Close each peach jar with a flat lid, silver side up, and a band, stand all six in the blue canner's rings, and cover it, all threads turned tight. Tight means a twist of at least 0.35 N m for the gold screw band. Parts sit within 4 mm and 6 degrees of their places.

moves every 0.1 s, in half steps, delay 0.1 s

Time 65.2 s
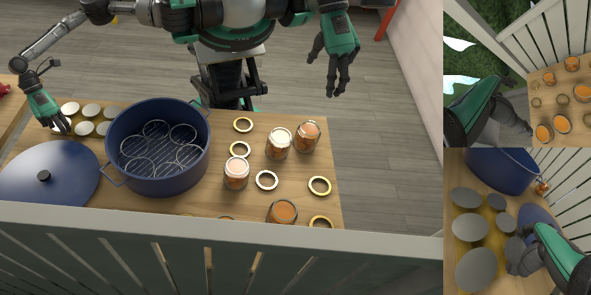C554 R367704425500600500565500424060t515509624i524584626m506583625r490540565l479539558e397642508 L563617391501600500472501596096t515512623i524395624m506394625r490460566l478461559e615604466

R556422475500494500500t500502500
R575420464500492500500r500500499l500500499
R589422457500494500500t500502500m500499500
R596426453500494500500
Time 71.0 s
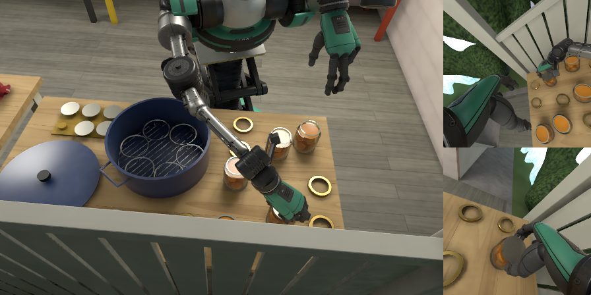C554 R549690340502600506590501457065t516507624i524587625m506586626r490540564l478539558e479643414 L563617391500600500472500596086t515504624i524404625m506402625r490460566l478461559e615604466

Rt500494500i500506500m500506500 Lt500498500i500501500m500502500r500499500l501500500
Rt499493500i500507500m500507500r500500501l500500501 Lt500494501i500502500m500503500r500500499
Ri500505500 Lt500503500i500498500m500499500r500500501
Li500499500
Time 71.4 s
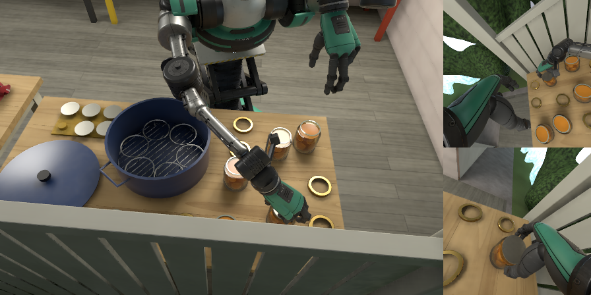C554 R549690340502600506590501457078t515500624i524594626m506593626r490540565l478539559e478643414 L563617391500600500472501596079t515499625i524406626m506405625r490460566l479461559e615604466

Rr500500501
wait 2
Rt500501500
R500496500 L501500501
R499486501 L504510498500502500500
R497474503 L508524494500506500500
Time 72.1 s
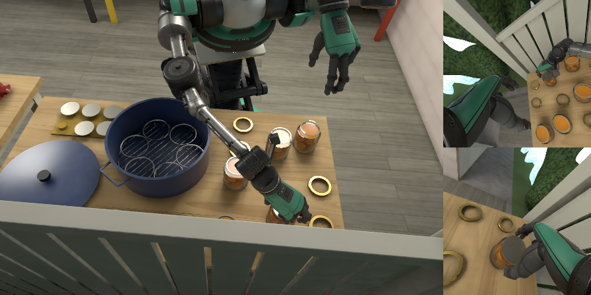C554 R549689340502600506590501457079t515500624i524594626m506594626r490540566l478539559e478642414 L564618391500600500472501596083t515502625i524405626m506404625r490460566l479461560e616605466

R488460513500502500500e459482494 L514548485500510500500
R475450526500506500500 L522570479500516500500
R456450544499510501500 L526590475499520501500e540548510
R443454561497514500500 L527602474499522501500e539554511
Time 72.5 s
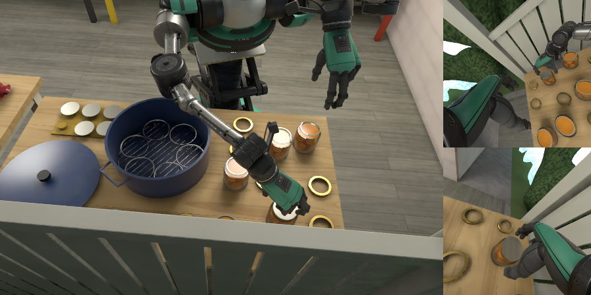C554 R544680345502600505589501453079t515500624i524594626m506594626r490540566l478539559e465639413 L568631387500600500483500598083t515502625i524405626m506404625r490460566l479461560e621612467

R432462576497516500500 L529610472500524500500e536560512
R424472585499518501500 L530616471500526500500e531564510
R421472588499518501500 L530616471499526501500e526560510
R418474590497520503500 L529616472499526501500e522556512
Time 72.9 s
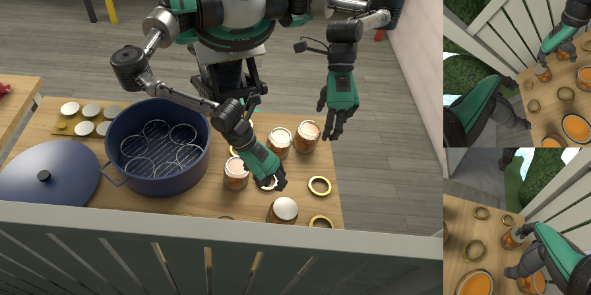C554 R530673361502600502582499443079t515500624i524594626m506594626r490540566l478539559e438636419 L574655381500600500501500600083t515502625i524405626m506404625r490460566l479461560e628625469

R418476590499520504500 L529616472500526500500e516554509
R421478588500518503500 L529616472500524500500e510554507
R429486579500516503500 L529618472499524501500e507554504
R439492566499514501500 L529614472497524500500
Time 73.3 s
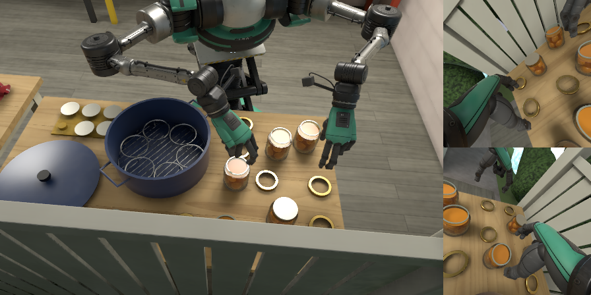C554 R514669378501600500574499433079t515500624i524594626m506594626r490540566l478539559e419634431 L579679375500600500519500598083t515502625i524405626m506404625r490460566l479461560e630635470

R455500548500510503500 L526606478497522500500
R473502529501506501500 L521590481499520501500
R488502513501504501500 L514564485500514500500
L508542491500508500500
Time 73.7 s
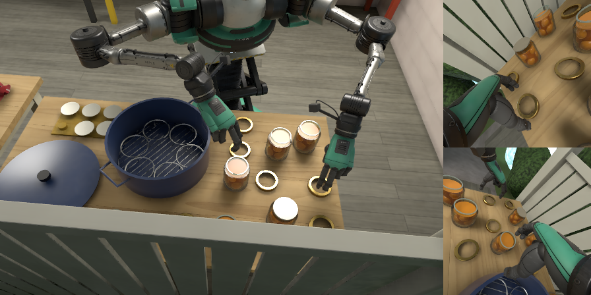C554 R507669386501600500570499429079t515500624i524594626m506594626r490540566l478539559e412634438 L584698371500600500532500595083t515502625i524405626m506404625r490460566l479461560e629645469

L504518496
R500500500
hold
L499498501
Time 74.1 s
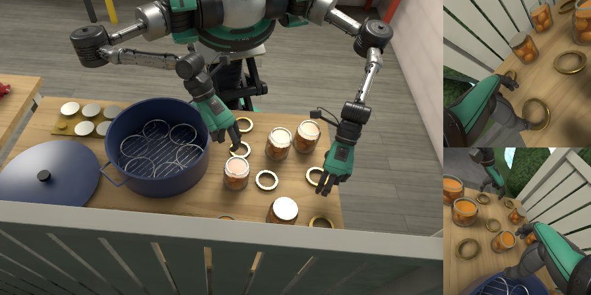C554 R507669386500600500570500428079t515500624i524594626m506594626r490540566l478539559e412634437 L584700370500600500534500594083t515502625i524405626m506404625r490460566l479461560e628646469

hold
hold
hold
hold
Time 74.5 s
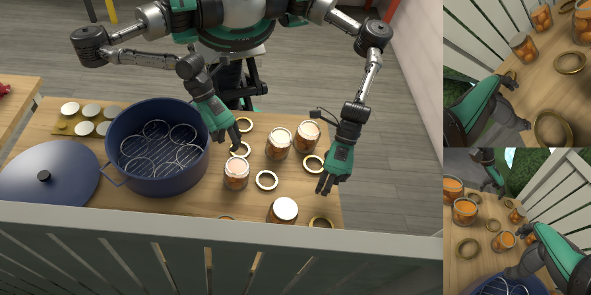C554 R507670386500600500570500428079t515500624i524594626m506594626r490540566l478539559e412634437 L584700370500600500534500594083t515502625i524405626m506404625r490460566l479461560e628646469

L500488506
L499474513
L499454524e518474519
L498438537
L497428547
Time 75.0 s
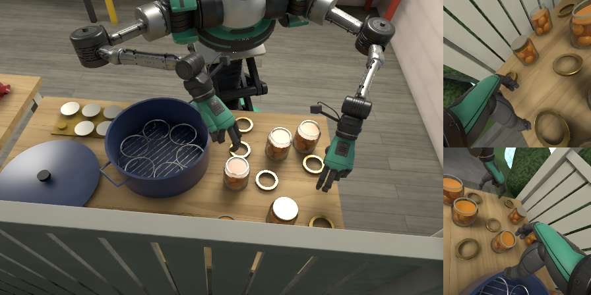C554 R507670385500600500570500428079t515500624i524594626m506594626r490540566l478539559e412634437 L584694374500600499534501594083t515502625i524405626m506404625r490460566l479461560e631642473

L496434551
L497462544
L498496534
L499536521
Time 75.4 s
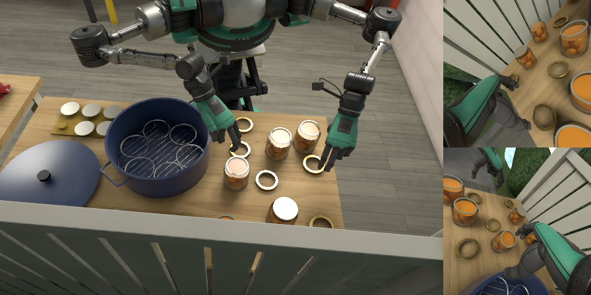C554 R507670386500600500570500428079t515500624i524594626m506594626r490540566l478539559e412634437 L584683383500600499533501594083t515502625i524405626m506404625r490460566l479461560e636639479

L499560510
L499568504e500520503
L500562500e499516499
L500544500
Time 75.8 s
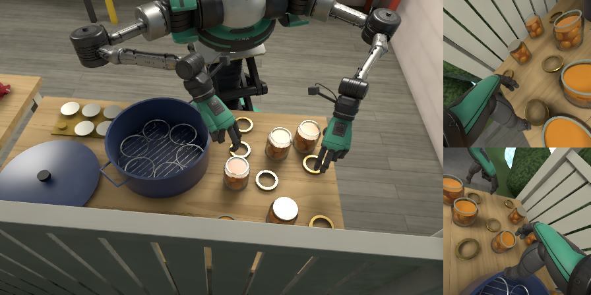C554 R507670385500600500570500428079t515500624i524594626m506594626r490540566l478539559e412634437 L584695385500600500534500594083t515502625i524405626m506404625r490460566l479461560e636643480

L499528501
L500510500
hold
hold
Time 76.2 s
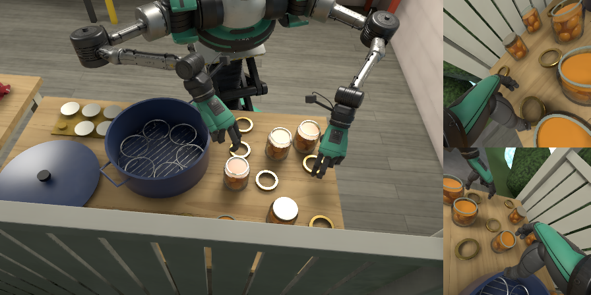C554 R507669386500600500570500428079t515500624i524594626m506594626r490540566l478539559e412634437 L584700385500600500534500594083t515502625i524405626m506404625r490460566l479461560e636644480

hold
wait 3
L500486500
L500468500
L500440500500502500500
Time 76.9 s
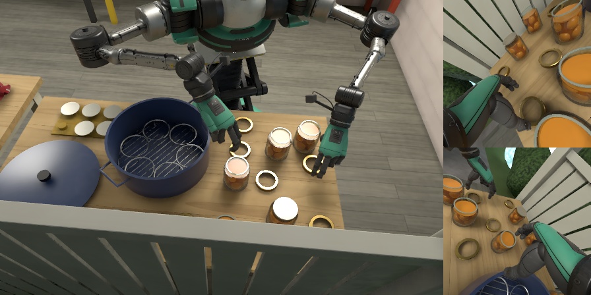C554 R507670385500600500570500428079t515500624i524594626m506594626r490540566l478539559e412634437 L584697385500600500534500594083t515502625i524405626m506404625r490460566l479461560e636643480

L500420503500508500500
L499416510500522500500
L499430516500536500500
L499466518500546500500e504492507
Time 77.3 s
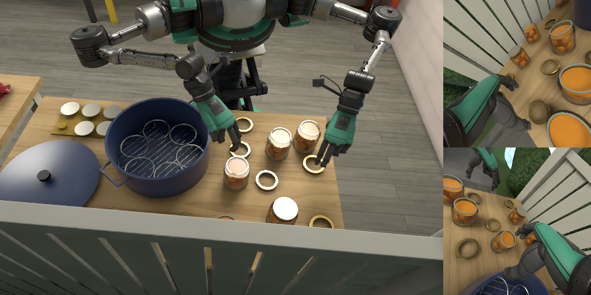C554 R507669386500600500570500428079t515500624i524594626m506594626r490540566l478539559e412634437 L583682387500600500546500589083t515502625i524405626m506404625r490460566l479461560e637639481

L501504520499548501500e503504506
L499544516499538501500
L499568510500524500500
L500578506
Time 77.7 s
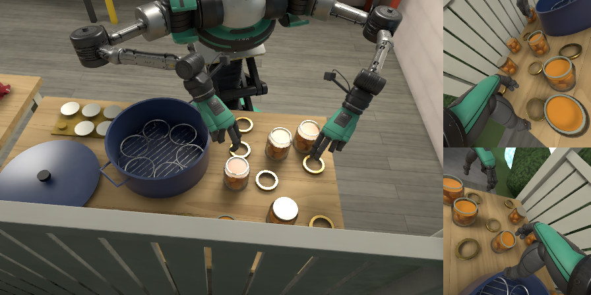C554 R507670386500600500570500428079t515500624i524594626m506594626r490540566l478539559e412634437 L583689390500600499568501573083t515502625i524405626m506404625r490460566l479461560e637642482

L500570503
L499552501
L500532500
L500514500
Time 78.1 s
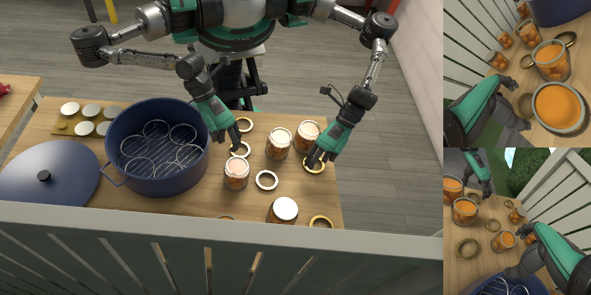C554 R507670386500600500570500428079t515500624i524594626m506594626r490540566l478539559e412634437 L583700390500600500569500572083t515502625i524405626m506404625r490460566l479461560e637647482

hold
hold
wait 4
L500508500
L500518500
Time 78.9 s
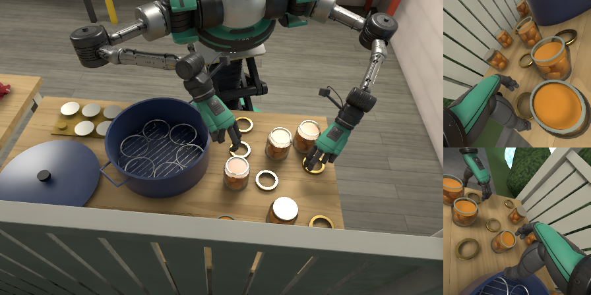C554 R507670386500600500570500428079t515500624i524594626m506594626r490540566l478539559e412634437 L583701390500600499569500572083t515502625i524405626m506404625r490460566l479461560e637647482

L501530499
L501534499e497506497
L500532500
L500522500
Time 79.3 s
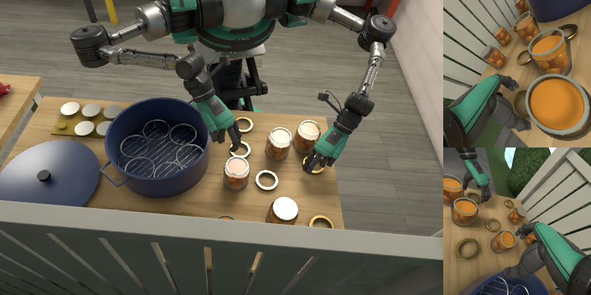C554 R507670386500600500570500428079t515500624i524594626m506594626r490540566l478539559e412634437 L584707390500600500569500572083t515502625i524405626m506404625r490460566l479461560e636649481

L500514500
hold
hold
hold
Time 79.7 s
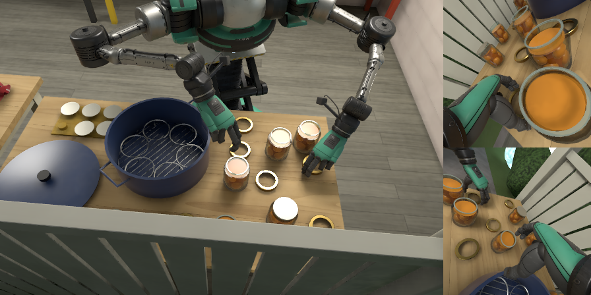C554 R507670386500600500570500428079t515500624i524594626m506594626r490540566l478539559e412634437 L584709390500600500569500572083t515502625i524405626m506404625r490460566l479461560e636650481

hold
hold
L500498500
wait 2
Lt500497500i500505500m500506500
L499498501t500491500i500510500m500511500
Lt500490500m500506500
Li500504500m500505500
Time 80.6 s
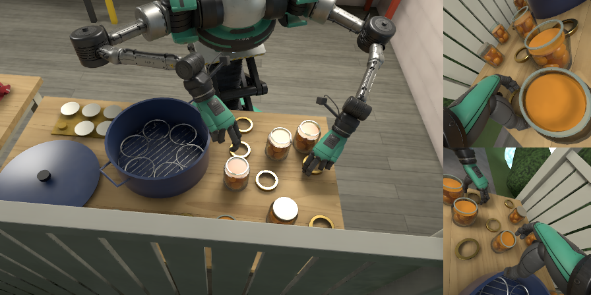C554 R507670386500600500570500428079t515500624i524594626m506594626r490540566l478539559e412634437 L583709390500600500569500572069t515496625i524412626m506412625r490460566l479461560e636649481

Lt500501500i499500500m500501500
Lt500497500i500503500m500504500r500500498l500499499
Lt500492500i500505500m500505499r500500497l500500497
Lt500490500i500505500l501500497
Lt500488500i499506500m500506499r500500497l501500497
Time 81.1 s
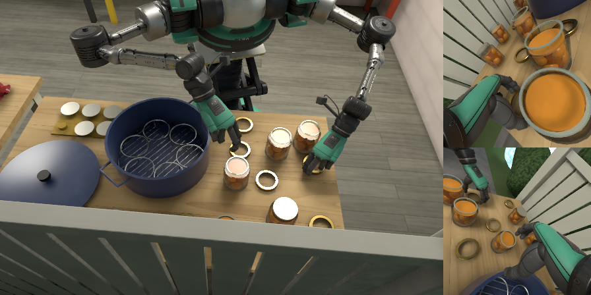C554 R507670386500600500570500428079t515500624i524594626m506594626r490540566l478539559e412634437 L583709390500600499569500572068t515496625i524413625m506413625r490460564l479461557e636649481

Li499507500r500500497l501499497
Lm500507500
Lt501489500r500500497l500500498
L500492500l500500498
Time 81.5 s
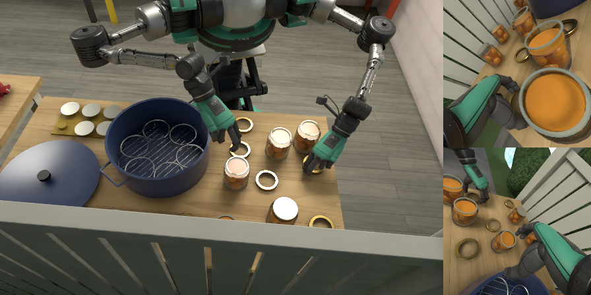C554 R507670386500600500570500428079t515500624i524594626m506594626r490540566l478539559e412634437 L583709390500600500569500572068t515496625i524413625m506414625r490460561l479460554e636649481

L500482500t501488500i500506500r500499497l500500498
L500460500
L500436500
L501412501t500488500r500499498l500499499
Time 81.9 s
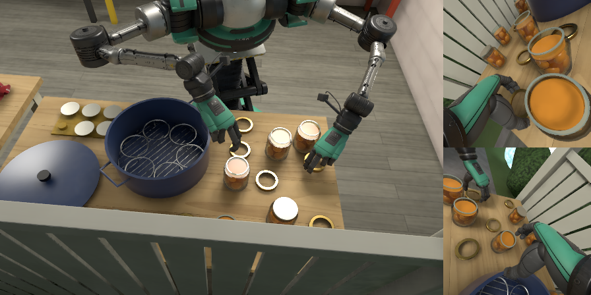C554 R507670386500600500570500428079t515500624i524594626m506594626r490540566l478539559e412634437 L583702390500600499569500572068t515496625i524413625m506414625r490459558l479460552e636647481

L503398503e506460503
L513398504500492500500
L529410508501478501500
L549434513501468501500r499499499l500499499
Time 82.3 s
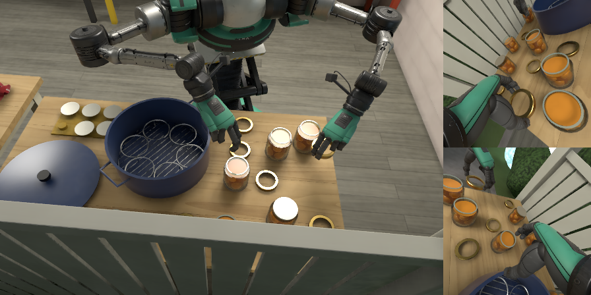C554 R507670386500600500570500428079t515500624i524594626m506594626r490540566l478539559e412634438 L586682391500600499564501577068t515496625i524413625m506414625r490458557l478459552e638640484

L560452515500460500500
L556472514500462500500
L541484511500472500500
L524494506501484499500
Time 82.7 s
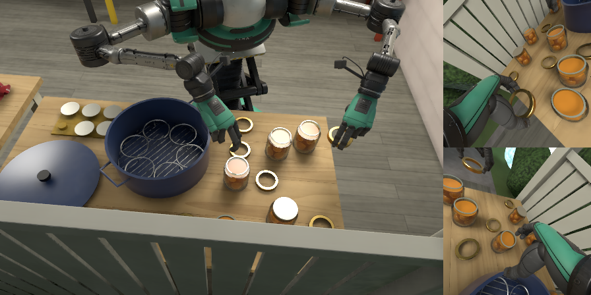C554 R507670386500600500570500428079t515500624i524594626m506594626r490540566l478539559e412634438 L597675393499600499543501590068t515496625i524413625m506414625r490458556l478458551e642637491

hold
hold
hold
hold
B500500497
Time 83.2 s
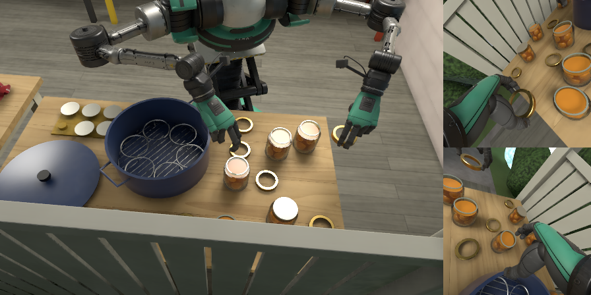C554 R507670386500600500570500428079t515500624i524594626m506594626r490540566l478539559e412634438 L598675393500600500540500592068t515496625i524413625m506414625r490458556l478458551e642637492

B502499487
B504498473
B506496458
B507495445
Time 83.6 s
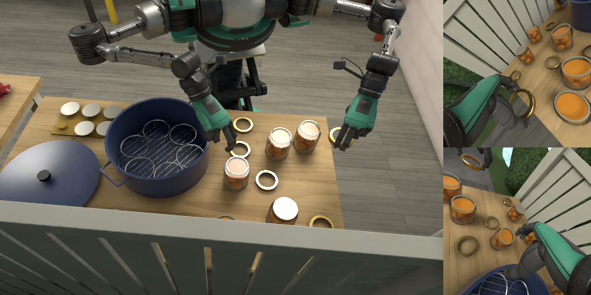C554 R500669385500600500566500425079t515500624i524594626m506594626r490540566l478539559e406634443 L591675388500600499545501589068t515496625i524413625m506414625r490458556l478458551e639637481

B508494435
L499498501 B508494428
B509494423
B510494422
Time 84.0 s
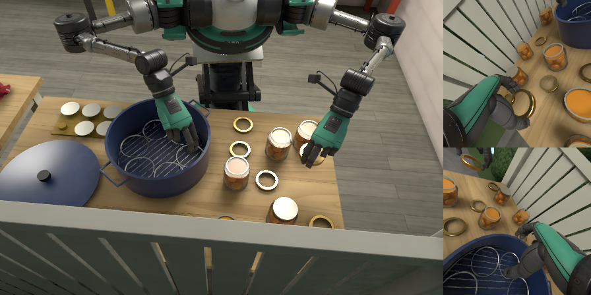C554 R472670386500600500551500414079t515500624i524594626m506594626r490540566l478539559e390634462 L562675372500600500561500579068t515496625i524413625m506414625r490458556l478458551e626637453

B510494424
B509494429
B507494436
B506495446
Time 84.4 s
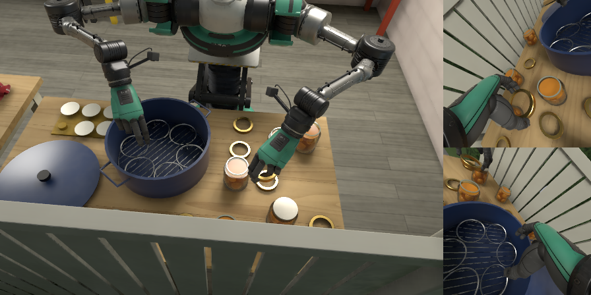C554 R441670393500600500532500405079t515500624i524594626m506594626r490540566l478539559e378634484 L527675361500600500576500565068t515496625i524413625m506414625r490458556l478458551e607637428

B505497459
B504498474
B502499489
hold
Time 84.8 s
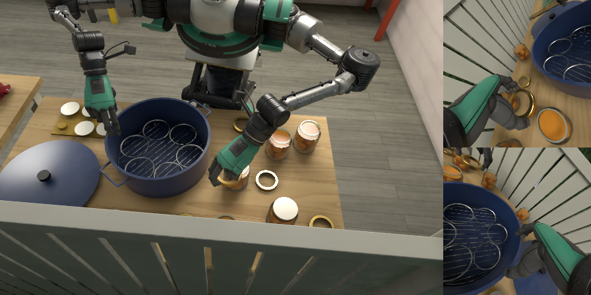C554 R427670400500600500521500402079t515500624i524594626m506594626r490540566l478539559e374634494 L509675358500600500583500556068t515496625i524413625m506414625r490458556l478458551e598637418

hold
hold
hold
hold
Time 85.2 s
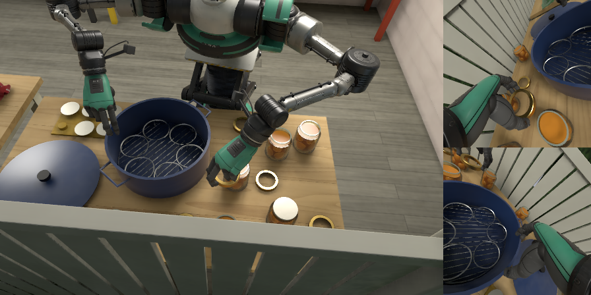C554 R427670400500600500521500402079t515500624i524594626m506594626r490540566l478539559e375634494 L509675358500600500583500556068t515496625i524413625m506414625r490458556l478458551e598637418

L504496498500490500500
L508492497500478500500
L517488494500458500500
L525486491500438500500
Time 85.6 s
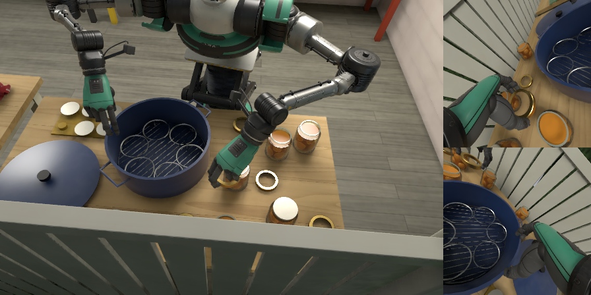C554 R427670400500600500521500402079t515500624i524594626m506594626r490540566l478539559e374634494 L511674358500600500573500568068t515496625i524413625m506414625r490458556l478458551e599636419

L536484485501418499500
L542486482501404499500
L545490479500398497500e481484485
L546494480500398497500e471484478
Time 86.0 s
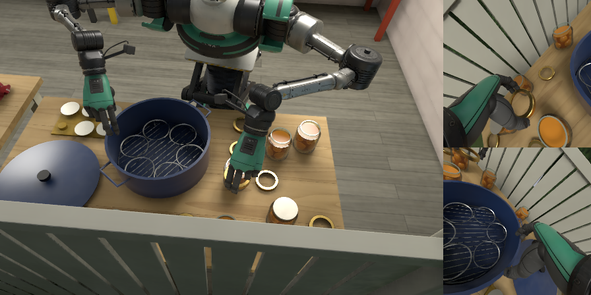C554 R427670400500600500521500402079t515500624i524594626m506594626r490540566l478539559e374634494 L519671354500600500518500598068t515496625i524413625m506414625r490458556l478458551e598634419

L547498479500398497500e464490474
L547500479500396497500e454492470
L547502479500396497500e449496469
L547502479501398499500e442496468
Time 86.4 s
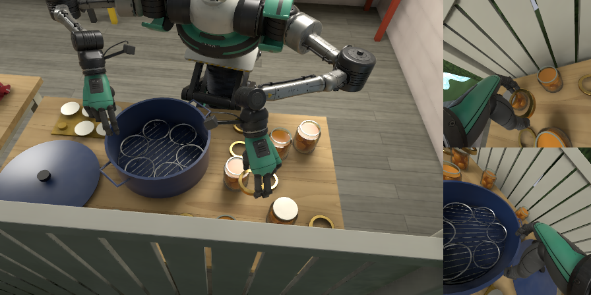C554 R427669400500600500521500402079t515500624i524594626m506594626r490540566l478539559e375634494 L529671349500600500448500586068t515496625i524413625m506414625r490458556l478458551e590632413

L546506480501398499500e442490471
L546506480501398499500e438464475
L547508481501396499500e437452479
L546506480501396499500e430446484
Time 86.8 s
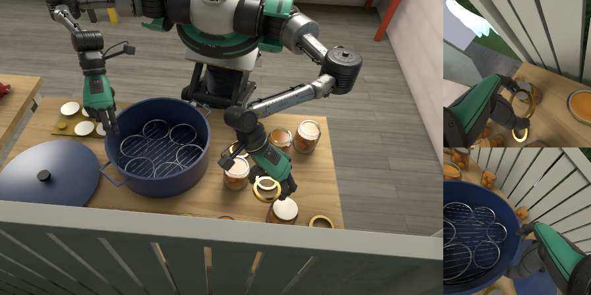C554 R427669400500600500521500402079t515500624i524594626m506594626r490540566l478539559e375634494 L538672345499600500405499530068t515496625i524413625m506414625r490458556l478458551e578626408

L546514480501398499500e424460484
L545512479499400499500e422478484
L538516483499410499500e423498486
L531516488499424499500e425506487
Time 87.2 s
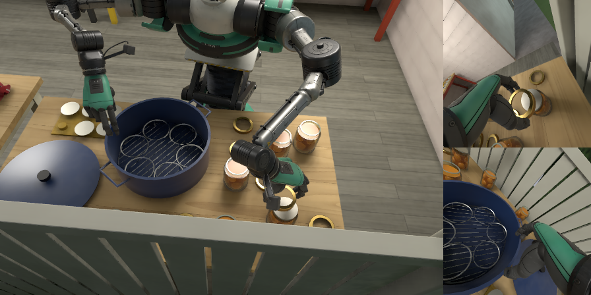C554 R427669400500600500521500402079t515500624i524594626m506594626r490540566l478539559e374634494 L547676341500600500408500461068t515496625i524413625m506414625r490458556l478458551e563621405

L521512492500446500500e439512492
L511506494500466500500e455514496
L506504497500484500500e476510499
hold
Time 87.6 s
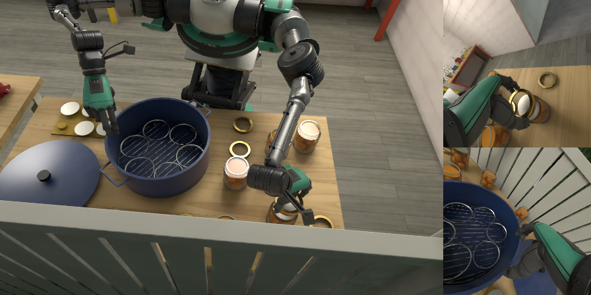C554 R427670400500600500521500402079t515500624i524594626m506594626r490540566l478539559e374634494 L550678340500600500422500437068t515496625i524413625m506414625r490458556l478458551e553624404

hold
hold
hold
hold
L500498500
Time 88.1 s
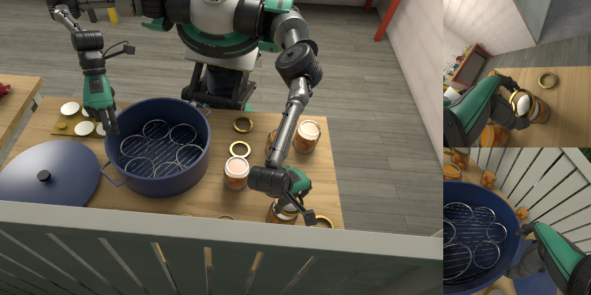C554 R427670400500600500521500402079t515500624i524594626m506594626r490540566l478539559e374634494 L550678340500600500422500437068t515496625i524413625m506414625r490458556l478458551e553624404

hold
hold
hold
L499508501
L497516500
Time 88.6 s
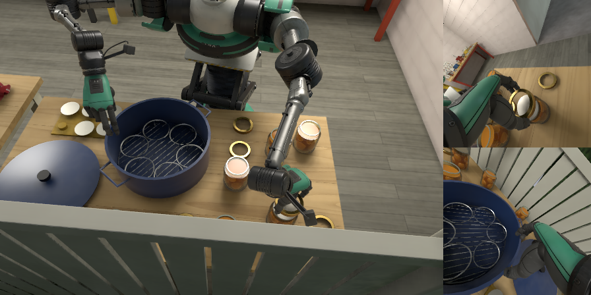C554 R427670400500600500521500402079t515500624i524594626m506594626r490540566l478539559e374634494 L550678340500600500422500437068t515496625i524413625m506414625r490458556l478458551e553624404

L497524500
L497528500
L497526500
L499520501
